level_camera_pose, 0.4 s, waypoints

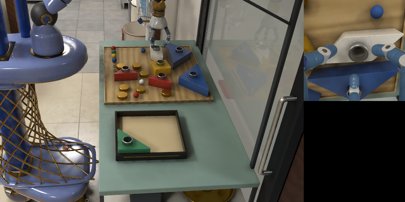R 67 864 1737, 0 100 0, 52 0 85, 62, tips 0 -39 146, 34 20 147, -34 19 147. Base. Camera 1796, 3 58 82, 100 -5 0
R517716684500600500552500585062t500500500i500500500m500500500 B500500500

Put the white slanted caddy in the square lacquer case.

R517721686500600500552500585062m500501500
